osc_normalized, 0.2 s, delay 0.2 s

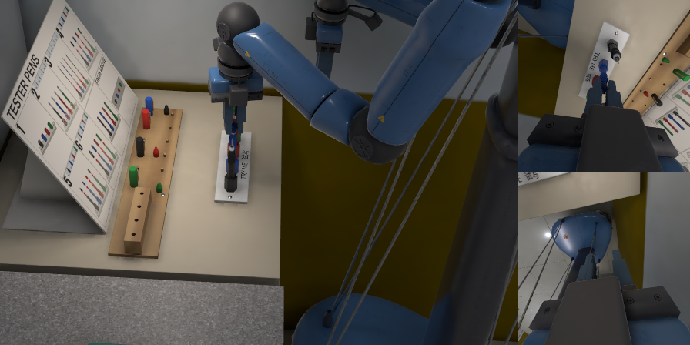R 233 -236 1006, 1 0 -100, 0 -100 0, 30. L 407 -57 988, 1 -1 -100, 98 21 1, 11. Base. Camera 358 1171 1943, 0 -75 -66, -100 -4 5

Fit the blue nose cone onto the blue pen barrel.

[0.000, 0.000, 0.000, 0.000, 0.000, 0.000, 0.37, 0.000, 0.000, -0.008, -0.002, -0.005, -0.459, 0.82, 0.000, 0.000, 0.000]
